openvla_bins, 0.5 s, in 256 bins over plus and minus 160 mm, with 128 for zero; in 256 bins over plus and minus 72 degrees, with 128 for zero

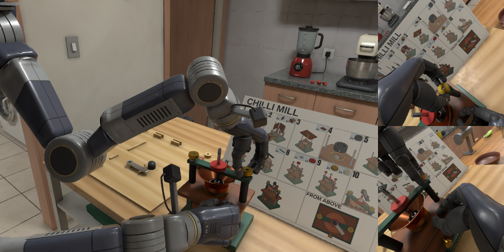R 72 175 614, 14 2 99, 99 9 -14, 0, tips 19 34 124, 17 55 124, 6 44 73, -10 40 64, -21 40 58. L 128 96 606, -3 92 39, -83 19 -52, 24, tips 15 -27 124, 24 -67 125, 6 -66 125, -10 -40 64, -21 -39 57. Base. Camera 1392, 3 -92 -40

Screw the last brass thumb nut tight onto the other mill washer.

128 128 128 128 128 128 9 128 128 128 128 128 128 128 128 128 128 128 128 128 128 128 128 128 129 129 92 112 11 129 121 126 127 131 127 128 131 127 128 128 127 128 128 127 128 128 128
